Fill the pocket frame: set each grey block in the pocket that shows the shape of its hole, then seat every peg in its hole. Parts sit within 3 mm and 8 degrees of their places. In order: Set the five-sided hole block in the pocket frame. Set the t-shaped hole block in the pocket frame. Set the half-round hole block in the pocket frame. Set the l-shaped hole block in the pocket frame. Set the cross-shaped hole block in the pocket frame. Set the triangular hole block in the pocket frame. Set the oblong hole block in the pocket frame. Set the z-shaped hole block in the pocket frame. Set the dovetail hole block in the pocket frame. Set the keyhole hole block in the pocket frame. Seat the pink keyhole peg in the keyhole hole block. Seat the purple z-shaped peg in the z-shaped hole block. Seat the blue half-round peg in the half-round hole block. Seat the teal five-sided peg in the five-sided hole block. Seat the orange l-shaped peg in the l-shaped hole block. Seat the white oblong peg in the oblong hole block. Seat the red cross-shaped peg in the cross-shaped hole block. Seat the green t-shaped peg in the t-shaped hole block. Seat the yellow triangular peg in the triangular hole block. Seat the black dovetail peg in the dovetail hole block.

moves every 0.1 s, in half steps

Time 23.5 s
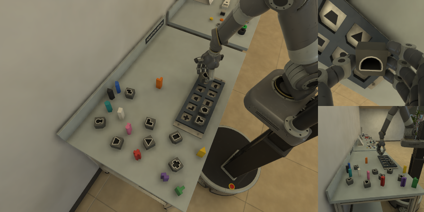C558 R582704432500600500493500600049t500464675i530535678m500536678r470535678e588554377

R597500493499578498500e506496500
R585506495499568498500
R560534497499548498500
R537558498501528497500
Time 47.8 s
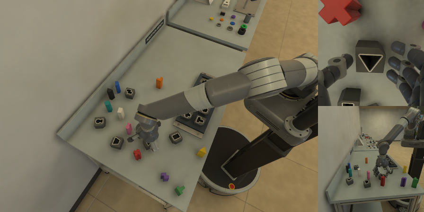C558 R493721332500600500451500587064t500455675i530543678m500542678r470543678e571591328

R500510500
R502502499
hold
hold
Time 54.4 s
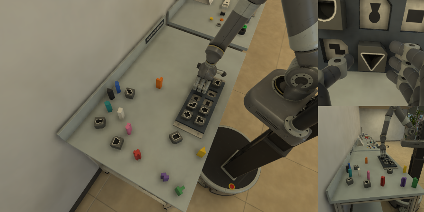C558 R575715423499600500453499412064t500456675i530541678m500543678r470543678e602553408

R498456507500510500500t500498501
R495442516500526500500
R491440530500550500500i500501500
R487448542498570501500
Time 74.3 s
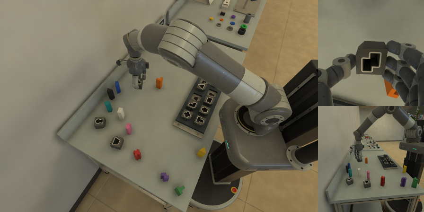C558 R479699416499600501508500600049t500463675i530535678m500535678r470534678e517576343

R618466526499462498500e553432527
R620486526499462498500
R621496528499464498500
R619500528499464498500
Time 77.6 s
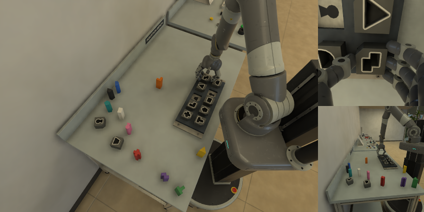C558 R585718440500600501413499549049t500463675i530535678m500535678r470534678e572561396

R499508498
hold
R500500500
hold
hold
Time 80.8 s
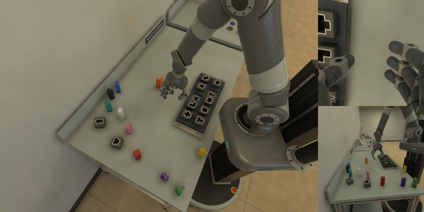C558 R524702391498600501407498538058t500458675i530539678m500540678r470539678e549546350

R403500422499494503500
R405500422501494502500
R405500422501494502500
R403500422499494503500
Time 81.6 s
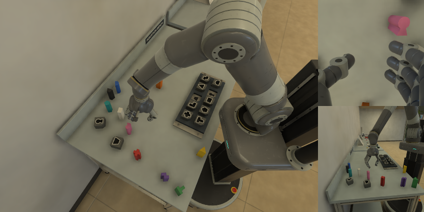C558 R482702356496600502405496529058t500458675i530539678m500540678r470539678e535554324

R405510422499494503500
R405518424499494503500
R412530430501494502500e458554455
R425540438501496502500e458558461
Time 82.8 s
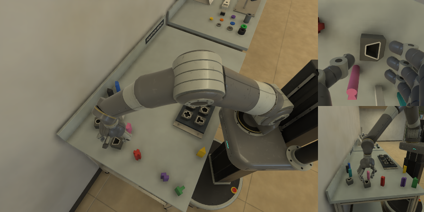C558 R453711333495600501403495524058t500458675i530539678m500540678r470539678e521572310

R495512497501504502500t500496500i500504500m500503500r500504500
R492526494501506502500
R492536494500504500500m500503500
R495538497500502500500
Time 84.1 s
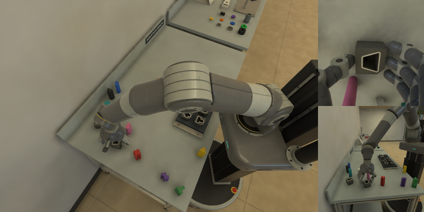C558 R451721332495600501404494527051t500461676i530535678m500535679r470535678e517579310

Rt500505500i500498500m500498500r500498500
Rt500509498i500497499m500496498r500499499
Rt500516496i500493498m500492498r500496499
R500492500t500516495m500491497
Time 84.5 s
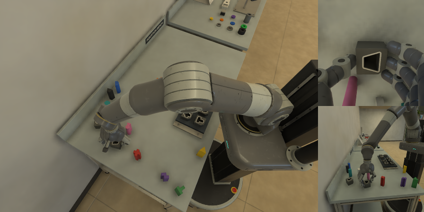C558 R451721332495600502404495527049t500464675i530536678m500536678r470531677e517579310

R500478500t500517496i500489498m500487498r500493499
R502452499i500488497m500486497
R502422499
R506406504500508500500
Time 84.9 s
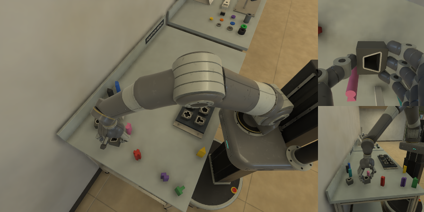C558 R451708332494600501404494528048t500465675i530536678m500536678r470526676e522572309

R519410513500518500500
R541428529499536498500
R567452545499560498500
R586474558499576498500e541466482
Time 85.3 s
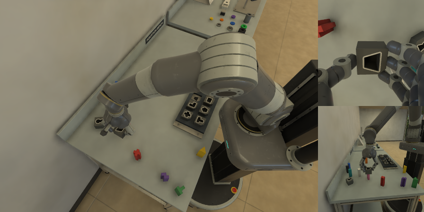C558 R463694340495600503420494560048t500464675i530535678m500536678r470526676e532560308

R595490564499582498500
R597500565501584497500
R598502567501584497500
R597500565499584498500
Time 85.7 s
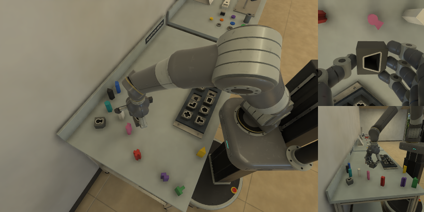C558 R484694354498600504472495596048t500464675i530535678m500536678r470526676e538555306

R597500565502584499500
R597500565501584497500
R599500564499584498500
R602502567499584498500e492504502
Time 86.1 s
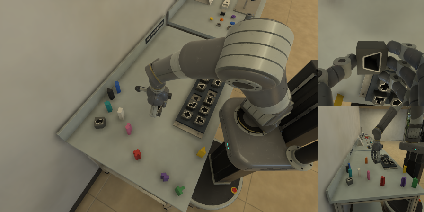C558 R506694368501600504537496593048t500464675i530535678m500536678r470526676e541553307

R602500567501582497500e485508505
R601500564501582497500e482510514
R601500564501584497500
R603500565501584497500
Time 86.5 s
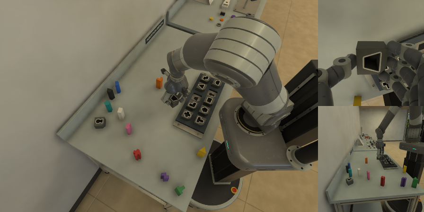C558 R529694383504600502585495552048t500464675i530535678m500536678r470526676e537555311

R605500564501584497500
R605502562500582500500
R603500563500582500500
R597518557501578497500
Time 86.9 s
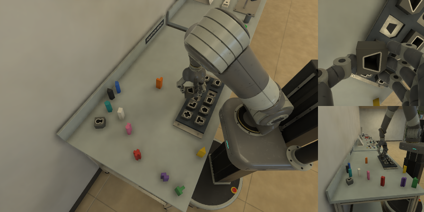C558 R552695397504600499599496490048t500464675i530535678m500536678r470526676e530559324

R581550547501564497500
R565570538501552497500
R547576529501538497500
R531568517500524500500
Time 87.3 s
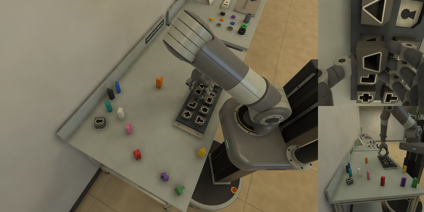C558 R565710404505600496589494455048t500464675i530535678m500536678r470526676e520573345

R515538506500512500500
hold
R499498498
hold
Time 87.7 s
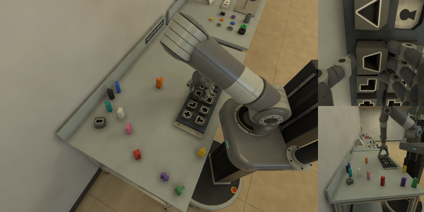C558 R566713405505600496588494452048t500464675i530535678m500536678r470526676e518577351

R501500502502500499500
R497504503501502497500
R494506502
R494508502
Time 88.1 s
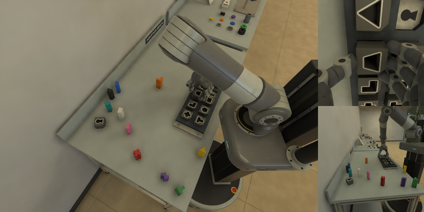C558 R565714405506600497587493451048t500464675i530535678m500536678r470526676e517578350

R498510501500502500500
R502512499
R502510499500500500500
R500510500
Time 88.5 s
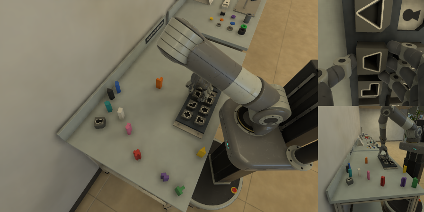C558 R565717405506600497587493451048t500464675i530535678m500536678r470526676e516580351

R500510500
R500510500
R500510500
R500506500
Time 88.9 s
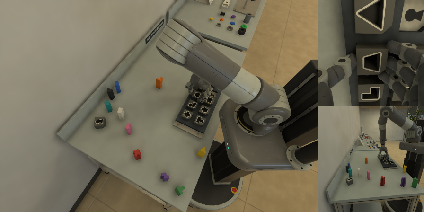C558 R565719405506600497587493451048t500464675i530535678m500536678r470526676e515582352

R500500500
hold
R500500500
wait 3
R500498500t500514497i500490498m500488498
Rt500506499i500496499m500495499
R500498500t500499500i500501500m500501500r500501500
R498498501t500498500i500502500m500502500r500502500
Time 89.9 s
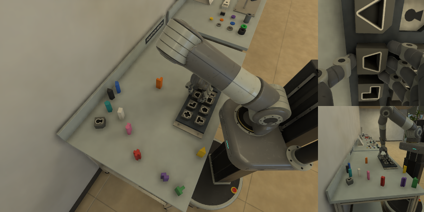C558 R565718405506600497587493451051t500463676i530537678m500537678r470526676e515581352

R498496501t500497500i500503500m500503500r500504500
R500496500t500496500i500504500m500504500r500505500
R500494500
R500490500t500498500i500501500m500501500r500506501
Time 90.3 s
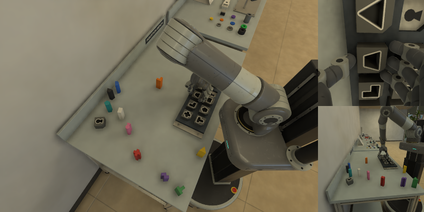C558 R565717405506600497587493451058t500460676i530540678m500541678r470531676e516581351

R500482500t500499500m500499500r500508501
R497476499500498500500t500499500
R487474492500490500500r500505501
R467472482500476500500r500503501
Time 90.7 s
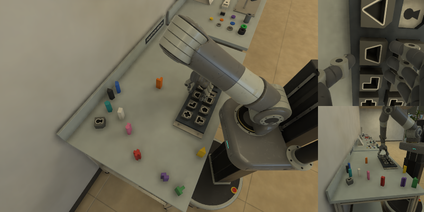C558 R563712404506600497590494456058t500459676i530540678m500540678r470538678e517577348

R436456464500452500500
R410444450500432500500
R397454441500424500500
R391474439498420501500
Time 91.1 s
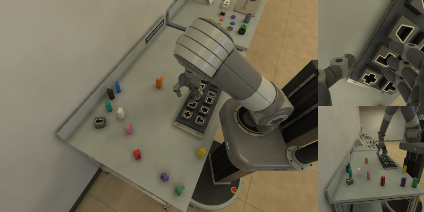C558 R543702393506600501600494506058t500459676i530540678m500540678r470539678e524565326

R388488440499418503500
R388496440499418503500
R391500439498418501500
R391502439498418501500
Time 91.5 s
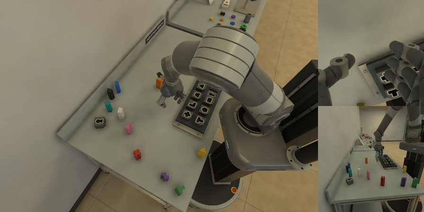C558 R519701380505600503576494564058t500459676i530540678m500540678r470539678e531560313

R390500441497420503500
R392500441497420503500
R392500441499420503500
R390500439498420501500
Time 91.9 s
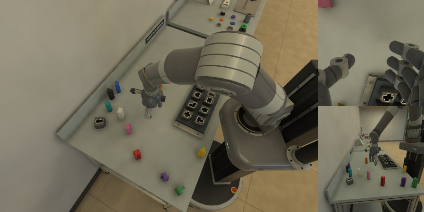C558 R494701366502600504524496597058t500459676i530540678m500540678r470539678e532560309

R390500439496420501500
R392500441496420501500
R393500443498420501500
R392500441498420501500e475526502
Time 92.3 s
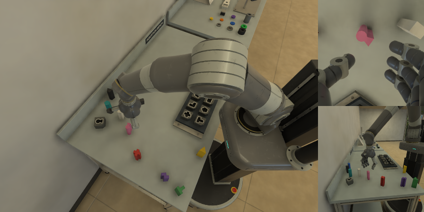C558 R470701353500600503462497592058t500459676i530540678m500540678r470539678e529563309

R391500439496420501500e470530506
R392500441496420501500
R393500443498420501500
R390500441498420501500
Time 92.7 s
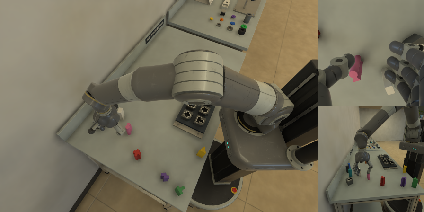C558 R446701340500600501415499552058t500459676i530540678m500540678r470539678e521571310

R390502441498420501500
R393502443498420501500
R402500446498426501500
R413500453500436500500
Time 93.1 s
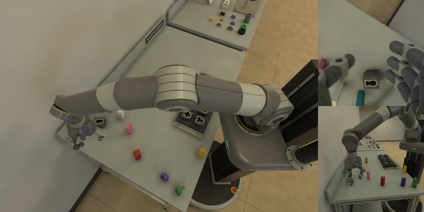C558 R423701327501600500400501496058t500459676i530540678m500540678r470539678e512586315

R439502467500456500500
R464502480498474501500
R483498493499488503500
hold
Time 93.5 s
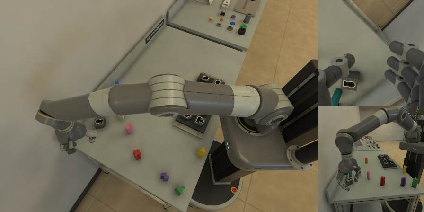C558 R416701323501600500402501478058t500459676i530540678m500540678r470539678e507596316

hold
hold
B500500499
B497500489
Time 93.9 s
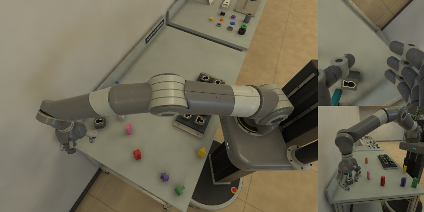C558 R416701324500600500402500479058t500459676i530540678m500540678r470539678e507596316

B493500472
R501500504 B488501453
R501500508 B486501443
R502500506 B487501443
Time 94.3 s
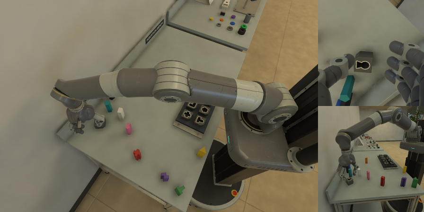C558 R422701350500600500400500491058t500459676i530540678m500540678r470539678e511596328

B489501453
B493500472
R501500496
R498500494
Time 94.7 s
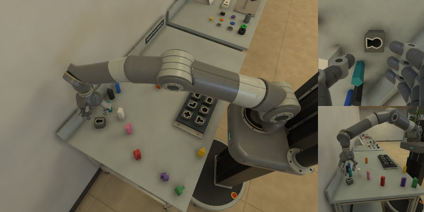C558 R426701364500600500400500499058t500459676i530540678m500540678r470539678e514596338

hold
hold
hold
hold
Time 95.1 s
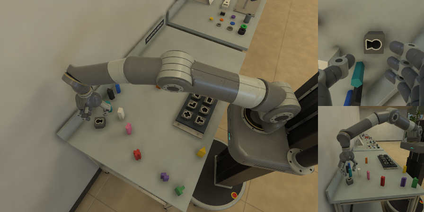C558 R426701362500600500400500498058t500459676i530540678m500540678r470539678e514596337

hold
hold
hold
R497520497499496504500t500496500i500503500m500503500r500504500
R494542496500494506500
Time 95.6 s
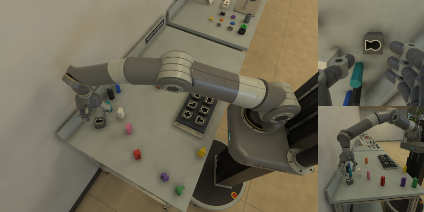C558 R425703362499600500400499497058t500458676i530540678m500540678r470540678e514596337

R495556497500494506500
R493560498500494506500
R497556497499496504500
R500550500
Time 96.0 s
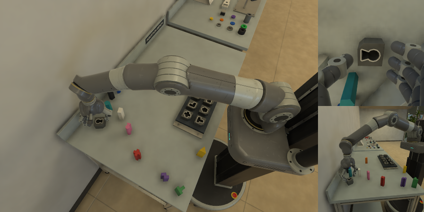C558 R424715361496600500400496493064t500455676i530543678m500542678r470543678e512602338

R500536500
R500524500
R500510500
hold
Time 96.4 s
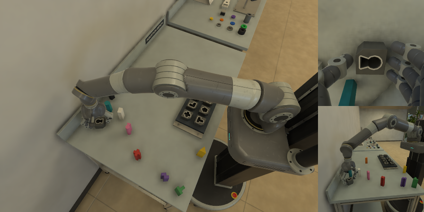C558 R424721361495600500400495493064t500455676i530543678m500542678r470543678e511605338

hold
hold
Rt500508500i500492500m500491500r500491500
Rt500501500i500499500m500499500r500499500
Rt500507499i500496499m500496499r500496499
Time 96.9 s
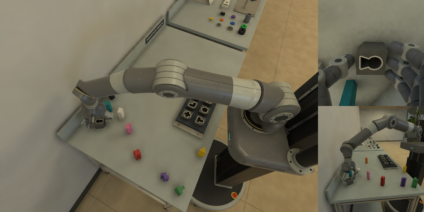C558 R424721361495600500400495493058t500458676i530540678m500539678r470539678e511605338

Rt500505500i500495500m500494500r500494500
Ri500495500m500495500r500495500
Rt500504500m500495500r500495500
Rt500500501i500500501m500499500r500499500
Rt500507499i500497500m500496499r500496499
Rt500514496i500493498m500492498r500493498
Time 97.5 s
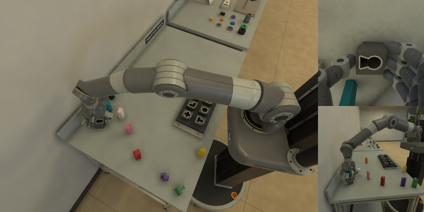C558 R424721361495600500400495493051t500462676i530535678m500535678r470535678e511605338

Rt500519495i500491498m500490498r500491498
R500492500m500490498
R500478500i500491498m500489498r500490498
R507452502
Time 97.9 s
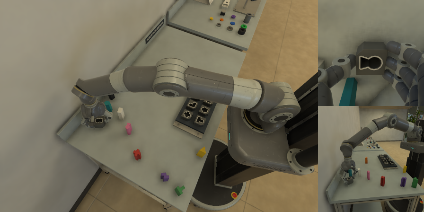C558 R424718361495600500400495493049t500463675i530535678m500535678r470534678e512604338

R520422508500502500500
R544404517500506500500
R572406527500508500500
R593426535499510498500
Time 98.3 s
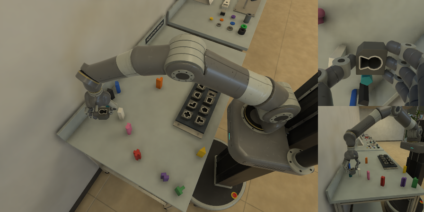C558 R436699365494600500400494497049t500463675i530534678m500535678r470534678e519583337

R601452538499512498500
R604474540499512498500e551426502
R604490540499510496500
R605498539501510496500
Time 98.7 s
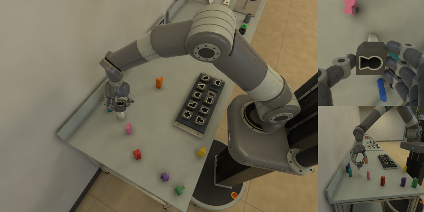C558 R459694374494600500400494506049t500463675i530534678m500535678r470534678e531565339

R606500541501512497500
R607500538499512498500
R607500538499512498500
R609500538499510498500
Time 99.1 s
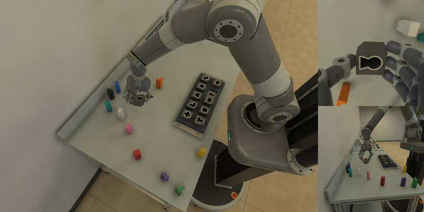C558 R483694383494600501401494515049t500463675i530534678m500535678r470534678e542555343

R612500539499510498500
R612498539499512498500
R614498538499512498500
R616500538501510497500
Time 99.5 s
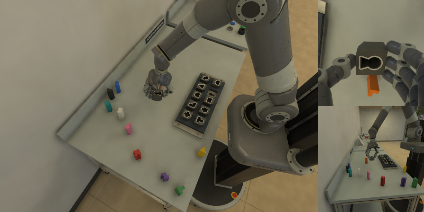C558 R508694391494600501403494523049t500463675i530534678m500535678r470534678e553547348

R617500537501510497500
R619500537499512498500
R621500536499512498500
R621500534499512498500e546482519
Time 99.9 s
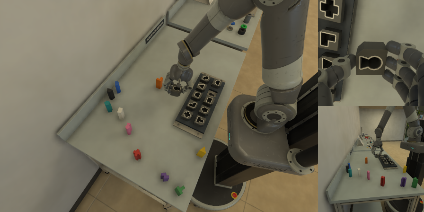C558 R534694399495600502405494531049t500463675i530534678m500535678r470534678e566542354

R620500532499510498500e544486519
R622500531499510498500e547486520
R623500529499512498500
R621500528500512500500
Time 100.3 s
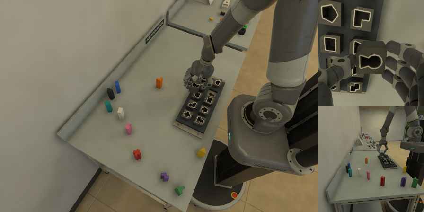C558 R562694406495600501408494539049t500463675i530534678m500535678r470534678e577538358

R620500526502510499500
R612520522501510497500e525506536
R597552519499510498500e495528569
R577574517499508498500e489542594
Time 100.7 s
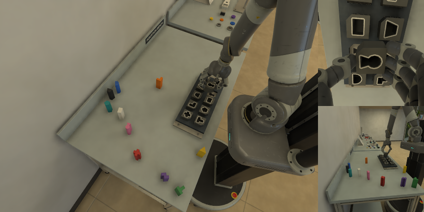C558 R585701411494600502411494546049t500463675i530534678m500535678r470534678e583540368

R555578514501504497500e500548597
R533562506501502497500e510540577
R513530500e508520537
R499506498e504504507
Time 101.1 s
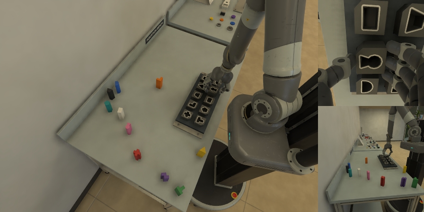C558 R591712412495600502412495547049t500463675i530534678m500535678r470534678e584548385

Re501500497
hold
R501500502500502500500
R504502505
